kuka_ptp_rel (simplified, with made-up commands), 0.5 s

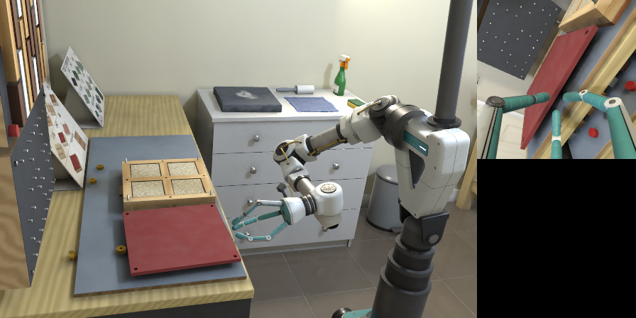R joints 55 37 -96 129 -32 -92 -88, 590 -38 40, 97 4 -25, -25 -1 -97, 25, tips 0 -19 199, 16 10 199, -17 10 199. Torso joints 243. Base. Camera 907 1024 784, -25 -87 -43, -97 24 7

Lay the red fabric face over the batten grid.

PTP_REL {A1 1.33, A2 -0.40, A3 1.67, A4 -3.78, A5 2.31, A6 3.66, A7 0.64}
GRIP(25.1)
